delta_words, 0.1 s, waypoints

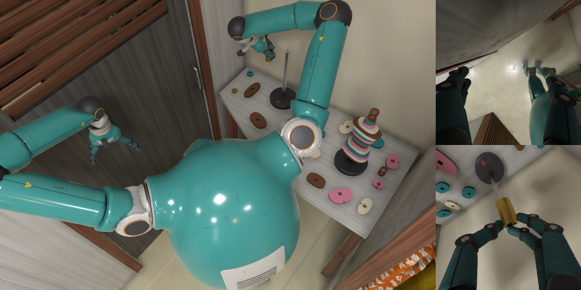R 120 799 964, 50 76 41, -38 -23 90, 11, tips 0 -15 144, 12 21 147, -12 6 143. L -426 828 552, -9 100 4, 96 8 27, 126, tips 0 75 145, 12 -74 147, -12 -74 147. Base. Camera 1113, -9 82 56, 99 10 0

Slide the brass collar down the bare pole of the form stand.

R right 58 up 46 away 18 cw 3 tipright 1 close 11t500515494i500475490m500499499 L up 1 B500500500
